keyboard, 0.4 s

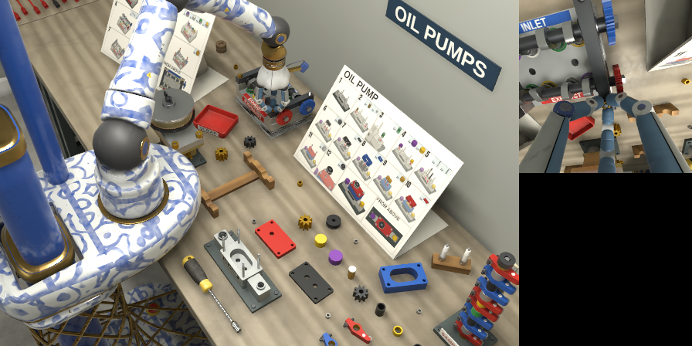R 42 1121 1255, -1 100 1, -15 1 -99, 8, tips 0 -12 146, 12 2 147, -7 9 145. Base. Camera 1236, 0 74 67, 100 -1 0

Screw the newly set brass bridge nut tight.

> e19 z8 thumb 0 7 -5 index -8 -1 -8 middle 5 -7 -7 B 0 0 -0.1
